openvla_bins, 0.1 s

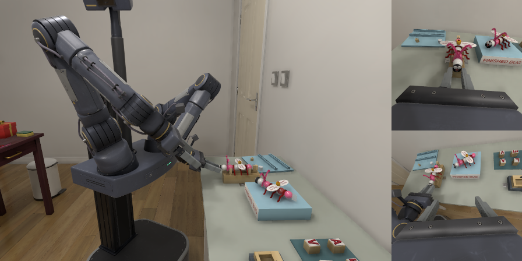R -11 81 656, 66 61 44, 24 38 -89, 89. L 93 164 885, 91 39 12, 2 26 -96, 21. Base. Camera 442, 0 -97 -25

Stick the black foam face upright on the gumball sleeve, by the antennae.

128 128 128 128 128 128 206 129 128 128 128 128 128 44 128 128 128
